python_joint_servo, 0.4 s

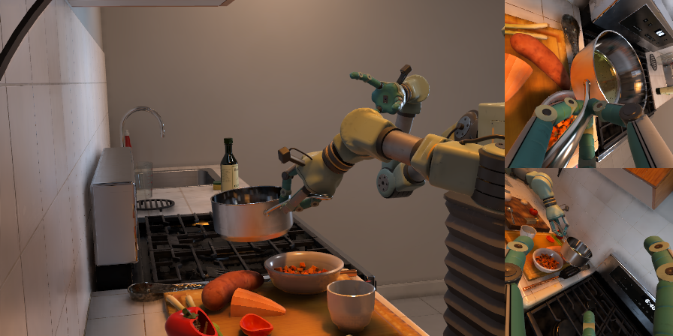R joints 21 55 68 140 -102 112 -115, 289 -347 1314, 81 57 -11, 58 -81 9, 142, tips 0 -82 147, 71 41 147, -71 41 147. L joints 89 31 -80 103 -123 60 4, 597 -25 1137, 46 -63 -62, 32 -54 78, 0, tips 0 4 144, 3 -7 143, -6 -7 144. Torso joints 412. Camera 896 1125 1386, -20 -97 -15, -98 20 -3
right.servo_j([0.372, 0.967, 1.188, 2.441, -1.776, 1.954, -2.001])
right.gripper.move(0.142)
right.move_thumb(0.000, -0.082, 0.147)
right.move_index(0.071, 0.041, 0.147)
right.move_middle(-0.071, 0.041, 0.147)
left.servo_j([1.559, 0.534, -1.392, 1.793, -2.151, 1.044, 0.068])
left.gripper.move(0.000)
left.move_thumb(0.000, 0.004, 0.144)
left.move_index(0.003, -0.007, 0.143)
left.move_middle(-0.006, -0.007, 0.144)
torso.move(0.412)

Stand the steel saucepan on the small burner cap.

right.servo_j([0.374, 0.968, 1.189, 2.444, -1.774, 1.954, -1.997])
left.servo_j([1.553, 0.219, -1.410, 1.555, -2.323, 1.048, 0.222])
left.gripper.move(0.033)
left.move_thumb(0.000, -0.019, 0.127)
left.move_index(-0.024, 0.014, 0.115)
left.move_middle(0.023, 0.012, 0.116)
